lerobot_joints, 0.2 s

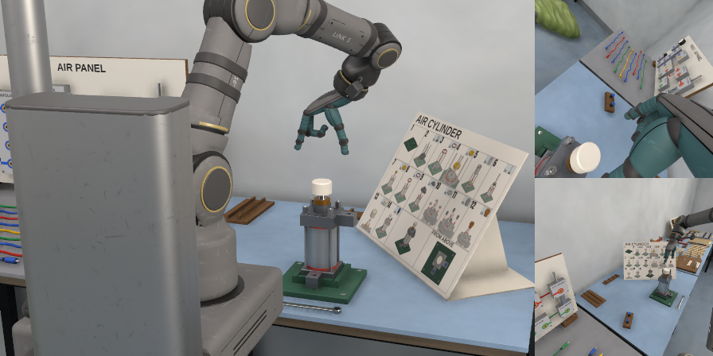R joints 16 21 -12 90 40 84 -117, 450 -81 1070, 0 0 -100, 19 98 0, 57, tips 10 -7 103, 15 88 105, 4 37 64. Torso joints 582. Base. Camera -901 -482 1414, 90 34 -27, 35 -94 -2
{"j1.pos": 16.2, "j2.pos": 20.9, "j3.pos": -12.3, "j4.pos": 90.3, "j5.pos": 39.7, "j6.pos": 84.1, "j7.pos": -116.8, "grip.pos": 71, "thumb_x.pos": 10.2, "thumb_y.pos": -7.3, "thumb_z.pos": 103.5, "index_x.pos": 15.2, "index_y.pos": 87.6, "index_z.pos": 104.6, "middle_x.pos": 3.9, "middle_y.pos": 37.3, "middle_z.pos": 64.3, "t1.pos": 582.2, "forward.pos": 0.0, "left.pos": 0.0, "turn_left.pos": 0.0}

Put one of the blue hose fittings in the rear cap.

{"j1.pos": 16.2, "j2.pos": 20.9, "j3.pos": -12.3, "j4.pos": 90.3, "j5.pos": 39.7, "j6.pos": 84.1, "j7.pos": -116.8, "grip.pos": 75, "thumb_x.pos": 12.2, "thumb_y.pos": -10.2, "thumb_z.pos": 103.0, "index_x.pos": 13.9, "index_y.pos": 89.3, "index_z.pos": 103.8, "middle_x.pos": 4.8, "middle_y.pos": 37.0, "middle_z.pos": 62.9, "t1.pos": 582.2, "forward.pos": -0.1, "left.pos": 0.0, "turn_left.pos": 0.0}
